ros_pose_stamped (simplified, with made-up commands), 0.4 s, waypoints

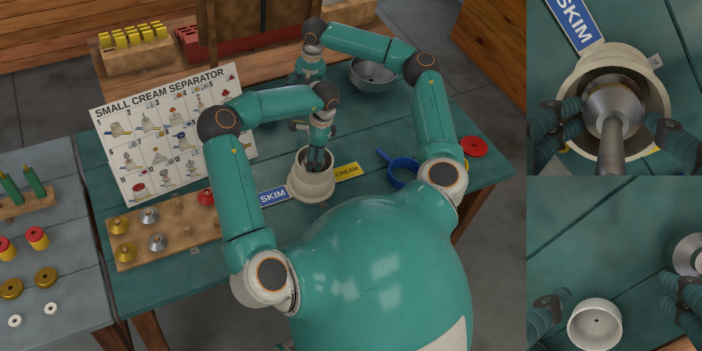R 610 -235 124, 0 0 -100, 63 77 0, 80, tips 0 -49 145, 12 48 146, -12 48 147. L 395 -123 117, -1 0 -100, 76 -65 0, 56, tips 0 36 145, 12 -37 147, -12 -36 146. Base. Camera -264 448 1174, 51 -31 -80, -50 -87 2
right_pose: {position: {x: 0.6097, y: -0.2349, z: 0.1243}, orientation: {x: -0.335, y: -0.942, z: 0.003, w: 0.000}}
right_gripper: {position: 0.0797}
right_thumb: {thumb_x: 0.0000, thumb_y: -0.0491, thumb_z: 0.1453}
right_index: {index_x: 0.0115, index_y: 0.0476, index_z: 0.1465}
right_middle: {middle_x: -0.0115, middle_y: 0.0478, middle_z: 0.1467}
left_pose: {position: {x: 0.3954, y: -0.1233, z: 0.1167}, orientation: {x: -0.907, y: -0.420, z: 0.003, w: 0.000}}
left_gripper: {position: 0.0555}
left_thumb: {thumb_x: 0.0000, thumb_y: 0.0361, thumb_z: 0.1455}
left_index: {index_x: 0.0115, index_y: -0.0367, index_z: 0.1466}
left_middle: {middle_x: -0.0115, middle_y: -0.0364, middle_z: 0.1463}
base: {forward: 0.0000, left: 0.0000, turn_left: 0.000}

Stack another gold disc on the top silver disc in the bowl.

right_gripper: {position: 0.0803}
right_thumb: {thumb_x: 0.0000, thumb_y: -0.0494, thumb_z: 0.1453}
right_index: {index_x: 0.0115, index_y: 0.0480, index_z: 0.1464}
right_middle: {middle_x: -0.0115, middle_y: 0.0482, middle_z: 0.1467}
left_pose: {position: {x: 0.3954, y: -0.1232, z: 0.1579}, orientation: {x: -0.907, y: -0.421, z: 0.003, w: 0.000}}
left_gripper: {position: 0.0576}
left_thumb: {thumb_x: 0.0000, thumb_y: 0.0380, thumb_z: 0.1455}
left_index: {index_x: 0.0115, index_y: -0.0376, index_z: 0.1466}
left_middle: {middle_x: -0.0115, middle_y: -0.0372, middle_z: 0.1463}
base: {forward: 0.0000, left: 0.0002, turn_left: 0.000}
